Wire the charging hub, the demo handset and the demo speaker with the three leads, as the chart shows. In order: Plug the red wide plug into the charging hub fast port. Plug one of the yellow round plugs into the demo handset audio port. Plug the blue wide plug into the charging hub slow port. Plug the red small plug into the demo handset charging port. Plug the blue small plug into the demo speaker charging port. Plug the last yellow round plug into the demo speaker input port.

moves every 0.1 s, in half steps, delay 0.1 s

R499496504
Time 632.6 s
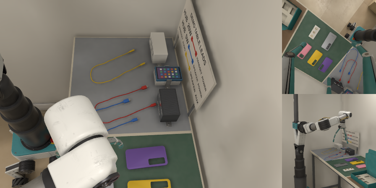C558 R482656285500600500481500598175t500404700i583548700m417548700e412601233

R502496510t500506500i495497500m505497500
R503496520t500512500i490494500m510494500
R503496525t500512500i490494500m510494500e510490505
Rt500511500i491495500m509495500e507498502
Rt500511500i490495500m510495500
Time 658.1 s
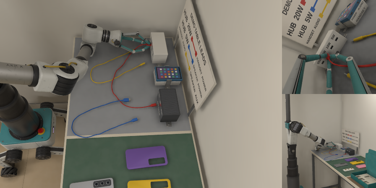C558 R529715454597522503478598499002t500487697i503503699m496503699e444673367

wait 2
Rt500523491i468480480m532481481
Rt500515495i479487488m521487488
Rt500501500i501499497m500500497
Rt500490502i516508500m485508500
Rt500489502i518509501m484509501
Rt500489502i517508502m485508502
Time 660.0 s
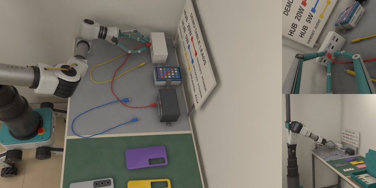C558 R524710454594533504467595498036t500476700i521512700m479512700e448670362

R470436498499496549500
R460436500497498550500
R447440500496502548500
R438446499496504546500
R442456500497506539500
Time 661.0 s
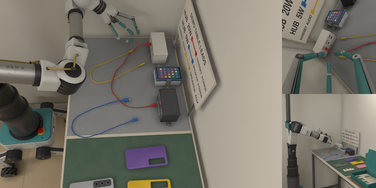C558 R509698453571570503430571497036t500476700i521512700m479512700e452661361

hold
hold
R503496501501498497500
R512492498502494493500e512484481
R527488492503486484500e523470458
R543484484504478477500e535452432
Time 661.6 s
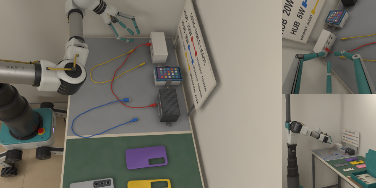C558 R511697453573568505432573496036t500476700i521512700m479512700e454660359

R552486473504470471500e542436406
R553490457502462471500e544418382
R546502439499456475500e540406364
R534514417498452484500e530394349
R516530398497452492500e517392343
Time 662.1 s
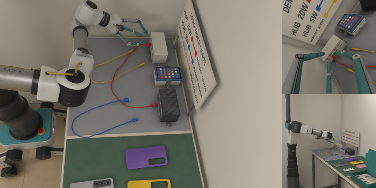C558 R520695447581555521447583485036t500476700i521512700m479512700e460649344

R500540383496456501500e504390341
R483546376495460510500e491398352
R472544382495468517500e482410368
R467538397496476518500e477426391
R467530422497484516500e479450425
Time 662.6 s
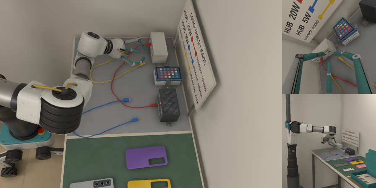C558 R518703425570558541451581468036t500476700i521512700m479512700e460627311

R476518451e485470452
Re491484476
R493504492499498503500
hold
hold
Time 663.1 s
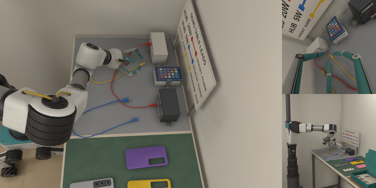C558 R515706418566561544449579466036t500476700i521512700m479512700e458623306

hold
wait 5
R503506514t500502500i498499500m502499500
R510518528t500506500i495497500m505498500
R519536546m505498500
R525548557t500506500i495497500m504497500
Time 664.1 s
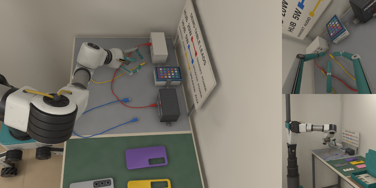C558 R517709421565562544449579466027t500481700i517510700m483510700e459624309

R525554551t500503499i496497499m503498499
R522554537t500510497i488493496m512493496
R514546520t500501500i499500500m501499500
R508538510t500498501m499501501
R504530505
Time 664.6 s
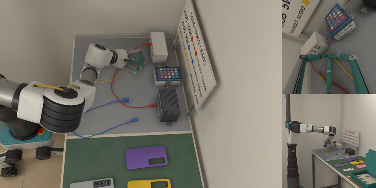C558 R521718428566562544449579466015t500485699i512507699m488507699e461632317

R499524503
R499516503i501500500
hold
Rm499501501
Rm499502501
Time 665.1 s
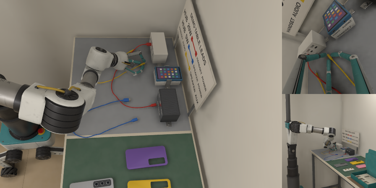C558 R521721428566561544449579466017t500484699i513505699m487505699e461635317

Ri501503501m498503501
Ri501504501m498504501
Rt500503500i498502501m501502501
R499506503t500505500i496500501m503500501
R499510503t500505500
Rt500505500i496500500m504500500
R498506501t500504499i495500499m505500499
R496494499i495501499m505501499
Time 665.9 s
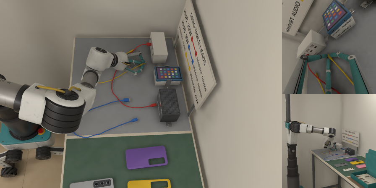C558 R521722428566561544449579466007t500490699i510502699m490502699e461635318

R492482496t500503499i494500499m506500499
R490468495
R489456493500504500500
R490450489500512500500
R493452481500524500500
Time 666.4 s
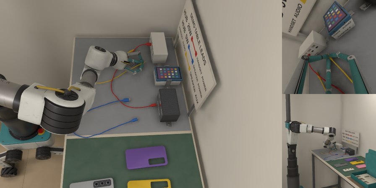C558 R520718427566561543449579466004t500494698i509503699m491503699e461632316

R496458478499536503500e508472516
R499466475499544503500m505500499e510482533
R503470473499548503500e510486539
R504474471498552501500i495500499
R504474471498552501500m504500499
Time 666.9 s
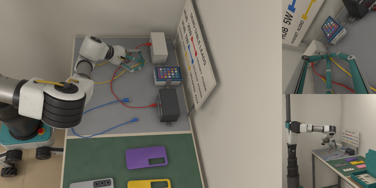C558 R521711422573562527441578480004t500494698i509503699m491503699e462628321

R504474471498552501500t500499500i496500499
R507474472499552503500m503500499
R507476472499554503500t500497501i499502500m501501500
R507476472499554503500t500498501
R507476472499554503500m502501500
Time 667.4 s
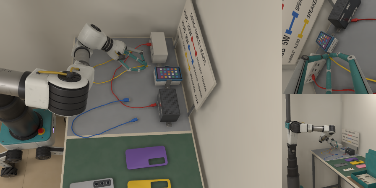C558 R523707414577564500436577501006t500492699i509504700m490504700e464629330

R509474471499552503500i498501500
R509474471498552501500i499500500
R509474471498552501500e501500551
R511474471498552501500i500499500
R512474470501552502500
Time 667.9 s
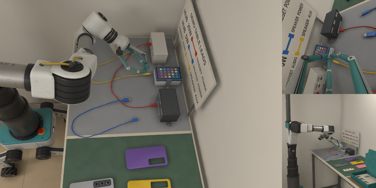C558 R525703406572565474439576522005t500491699i508505700m492505700e464629339

R515476465501552502500
R525482452501546502500
R539490439500538500500
R551500428500526500500
R555508423
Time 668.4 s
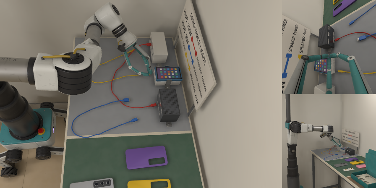C558 R529699396560566454448575540005t500491699i508504700m492505700e464630343

R551510430
R543510442
R529506462
hold
hold
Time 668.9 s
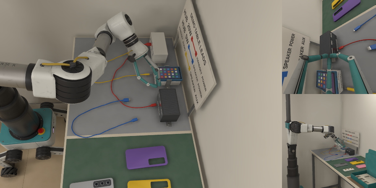C558 R538702384558566451450575542005t500491699i508504700m492505700e464631336

hold
R498498501
hold
R496498501t500497500i503502500m497501500
R492498507500496500500t500492500i507504500m493504500
R485500512500488500500t500487500i512507500m488506500e500492489
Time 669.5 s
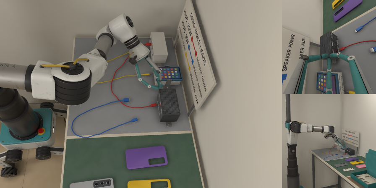C558 R538702384558566452450575542008t500489699i509505700m491505700e464631336

R476502522499476498500t500488500i511506500m489506500
R465504528499466498500
R457506535499460498500
R454506538497456497500
R453506541499454496500
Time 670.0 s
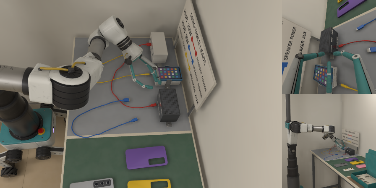C558 R534703389566565462444576532036t500476699i521512700m479512700e464629332

R453506541499452496500
R452506539499452498500
R452506539499452498500
R452508539499452498500
R453508541499452498500
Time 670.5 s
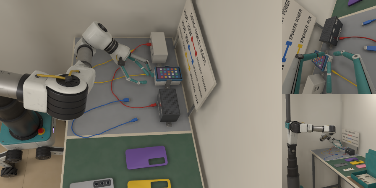C558 R525704398576563486438578511036t500476699i521512700m479512700e463628323

R454508538499454498500e494490460
R458506537499456498500
R464506530501464497500
R472504523501472497500
hold
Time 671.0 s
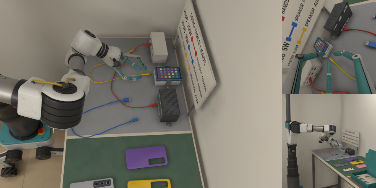C558 R519706405578562506438578495036t500476699i521512700m479512700e462627318

R490500508500490500500
hold
hold
hold
hold
hold
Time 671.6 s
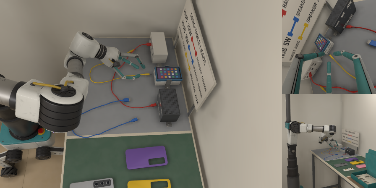C558 R517706407578562511439579492036t500476699i521512700m479512700e461627315

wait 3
R497498503
R503502508t500505500i495497500m505497500
R512512515
R525526527t500505500i495497500m505497500
R537542538t500501500i499500500m501500500
R543550537t500506498i491495497m508495497
R538554529t500501500i498499500m502499500
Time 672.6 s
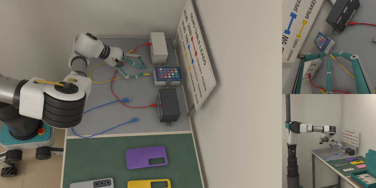C558 R522712412578562511439579492022t500482699i515508699m485509699e462630321

R528550518t500503499i495497498m505497498
R515544507t500509497i489494496m511494496
R508534504t500499500i501500500m500500501
R501526504t500502500i497498500m504498500
R499520503t500495503i508505503m492505503
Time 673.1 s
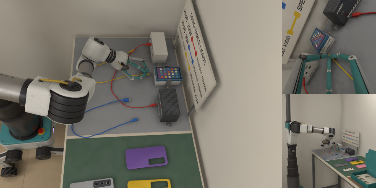C558 R526720413578562511439579492008t500487698i508504697m492504698e462635324

hold
Ri506504502m493504502
Rt500499500i504504501
Ri504504502m496504502
Ri504505502
Ri505505502m496505501
R498504501t500505500i498501501m503500501
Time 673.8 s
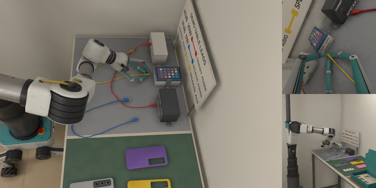C558 R526721414578562511439579492016t500484699i512506699m488505699e462637325

R498508501i497500501m504500501
R500512500t500505500
R500510500t500501500i498501500m502501500
R497502499t500504499i495500499m505500499
R496490499m505500499e501488497
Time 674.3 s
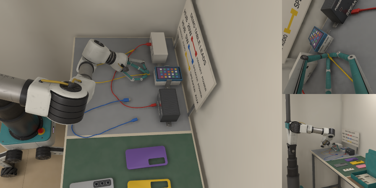C558 R526722414578562511439579492007t500490699i510502699m491501699e462638325

R491476499t500504499i495501499m506500499
R487460498500502500500i495501499
R487450494500508500500
R490446489500518500500
R495448485498530501500
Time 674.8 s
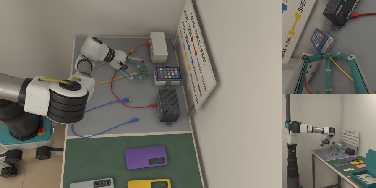C558 R525716412578562508438579494004t500493698i509503699m492502699e462633324

R499450479499542503500
R504456475499548503500
R507458472499552504500
R509460471499554503500
R509460471499554503500
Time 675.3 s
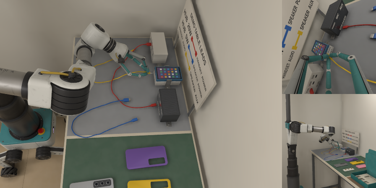C558 R526708406576563485438577512004t500493698i509503699m492503699e463632331

R509462471501554502500e503494550
R509462471501554504500
R514462467501554502500
R521466458501552504500
R532474448501546502500
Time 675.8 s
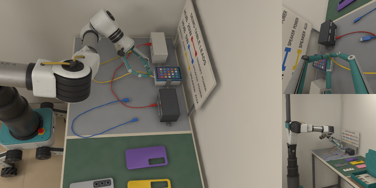C558 R528701398565565461445576534004t500493698i509503699m492503699e464631340

R545488437501534502500
R550502433
R551508437500510500500
R540508451
R525504470
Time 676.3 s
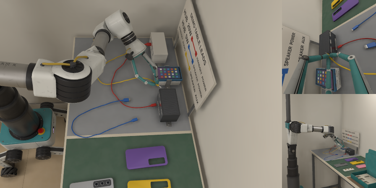C558 R536701386557566452450575543004t500493698i509503699m492503699e464631337

hold
hold
R500498500
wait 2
R500500500501496504500
R501502497504494505500
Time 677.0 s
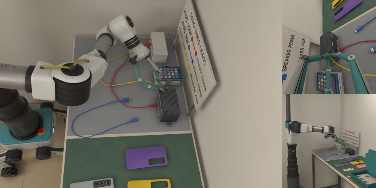C558 R538702384558566452450575543004t500493698i509503699m492503699e464631336

R503508497504494505500
R501514497503496503500
hold
R499508503
hold
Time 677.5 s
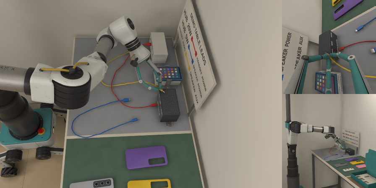C558 R539704383557568455447573543004t500493698i509503699m492502699e464632334

Rm505500498
Ri495501499
hold
Ri496501499m503500499
R495506504499500498500i499500500m501500500
R493508505497500497500t500499500i501500500m499500500
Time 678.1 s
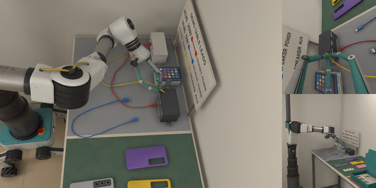C558 R539704383558568455447573542004t500493698i510502699m492502699e464632334

R490512508496500495500t500498500i501501500m499501500
R490512508494500496500t500498500i502502500m498502500
R491510505496500495500t500499500i502502500m498502500
R493508505496500495500t500500499i502502500m498502500
R492508503495500493500i501501500
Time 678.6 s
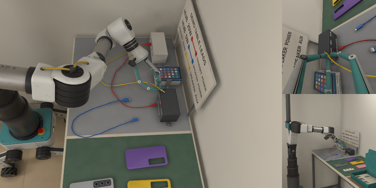C558 R538705384560565453449576541012t500487699i512503699m489503699e464633336

R494506502492500490500t500502499
R495508504486500484500t500504499
R495508504482500479500
R493510505480500473500t500505499e497518539
R493510505480500473500
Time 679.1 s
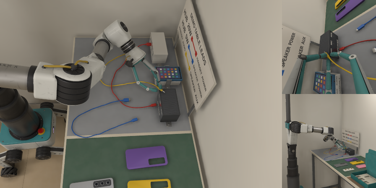C558 R538706384566554448458584534014t500486699i513504699m488504699e463636340

R495510504481500477500t500506499
R495508504485500482500
Rt500507498
hold
hold
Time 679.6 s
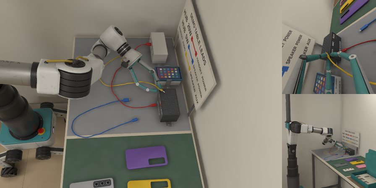C558 R538706384571542443467591526014t500487699i513504699m488504699e463638345

Rt500507498
hold
Rt500508498
Rt500502500i497502501m503501501
Rt500499500i495501500m504500500
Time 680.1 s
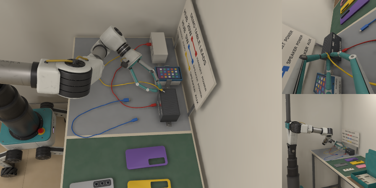C558 R538706384571541443468591525013t500487699i512505699m489505699e463639345

Rt500499500i495500500m505499500
Ri495498500m505497500
Rt500501500i496498500
Rt500501500i496498500m504498500
R498498501i496497500
Rt500505498i496498498m505497498
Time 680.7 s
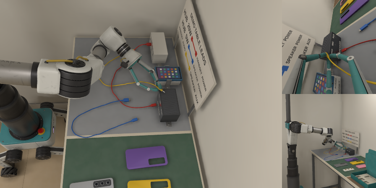C558 R538707384571541443468591525007t500483700i506504700m495503700e463639345

Rt500510497i492495496m510495496
Ri491495495m511494495
Rt500509497
Ri492494496
Ri491494496
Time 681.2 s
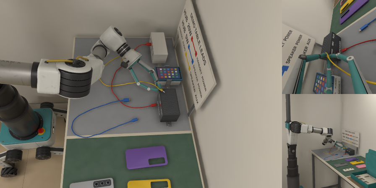C558 R538706384571541443468591525004t500485699i505503699m496502700e463639345

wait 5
R496490501t500513496i485491493m516491492
R494482502499498498500t500517494i480488490m522488489
R488480502499492496500t500518494i479487489m522487488
R479482501495484493500
R468490499492472490500t500516494
R461496497491464486500
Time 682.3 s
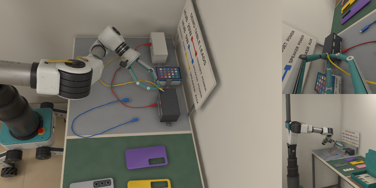C558 R536704384575539446468592523002t500486699i505503699m497502699e463637342

R456498497492458484500
R454500496492456484500
R455502506495454485500e497496439
R459504517496454489500e493510439
R466506536497452492500e490520442
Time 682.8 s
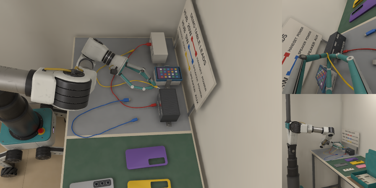C558 R530703385590529468473596510002t500486699i505503699m497502699e463635330

R472508551498452494500e489524447
R476508562499450498500e489524451
R481510564499452498500e487526452
R486524556499458498500e483540459
R490540544499468498500e479554467
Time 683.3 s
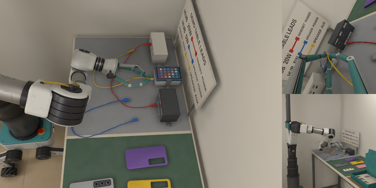C558 R526705397596526497474596501002t500486699i505503699m497502699e461641321

R497552527e478564474
R499552515e476566481
R500538506e482550485
hold
R498506501500498500500
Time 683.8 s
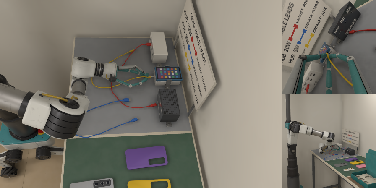C558 R525714402596526507474597498002t500486699i505503699m497502699e457650319

hold
hold
R499498503
hold
hold
hold
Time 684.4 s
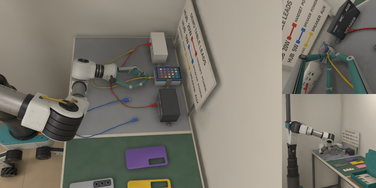C558 R526715402596526508474597498002t500486699i505503699m497502699e457652318

R498498501
hold
Rt500518493i476486487m524487487
R501500502t500524490i469482482m531483482
R506500504t500525490m532482481
R506500504501500497500i468482482
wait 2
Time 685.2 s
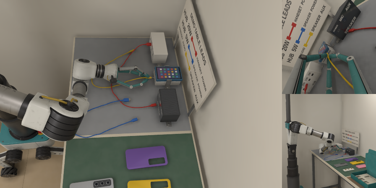C558 R527715402596526508474597498001t500487698i504503699m497502699e457652318

hold
hold
R501498502
R503498503
R508498504
R512498504
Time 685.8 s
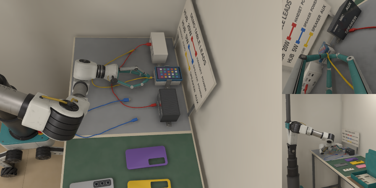C558 R527715403596525508475597498001t500487698i504503699m497502699e457652319

R514496503
R514496503
R514496503
R516496503
R520496501
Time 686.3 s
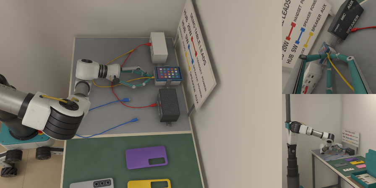C558 R530715403596525508475597498001t500488698i504503699m497502699e457652319

R522496501t500523491
R522496501
R523494500
R522494501500500500500
hold
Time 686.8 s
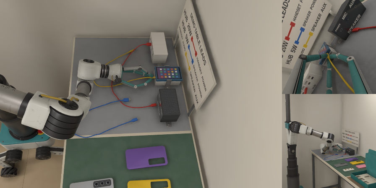C558 R531715403596525509475597498001t500489697i504504699m497503699e457652319

Rt500522492
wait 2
R506498500
R500498500
R496498499
R491500499
R489498500
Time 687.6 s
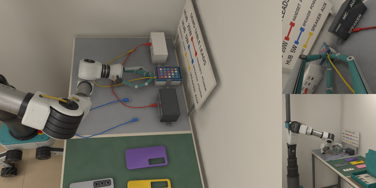C558 R532715403596525509475597498001t500488698i504503699m497502699e457652319

R492498501
Rt500516495i477486488m524486488
Rt500518494i475485486m526485486
Rt500521492i472483484m529484483
Rt500524491i469481482m532482481
Rt500518493i476486487m525486486
Rt500506498i492495496m509495496
Rt500499500i501500500m499500500
Rt500499500i501501500m499501500
